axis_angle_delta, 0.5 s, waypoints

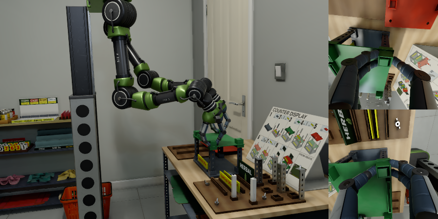R 439 -425 158, -1 2 -100, -100 0 1, 23, tips 0 -20 145, 12 21 147, -12 20 146. L 559 -208 160, -1 -20 -98, 100 1 -1, 23, tips 0 24 145, 12 -16 146, -12 -16 146. Base. Camera 16 -1549 474, 19 97 -14, 98 -19 -3

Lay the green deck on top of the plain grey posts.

right position: -0.1 0.1 -1.4; rotation: 0.76 0.47 -0.44 0.1; gripper: 0.9; thumb: 0.0 1.9 -0.7; index: 0.0 -1.7 -0.6; middle: 0.0 -1.7 -0.6
left position: 0.0 0.0 -1.4; rotation: 0.09 -0.91 -0.42 0.1; gripper: 0.8; thumb: 0.0 -2.0 -0.8; index: 0.0 1.6 -0.7; middle: 0.0 1.7 -0.7
base: 0.0 0.0 0.0
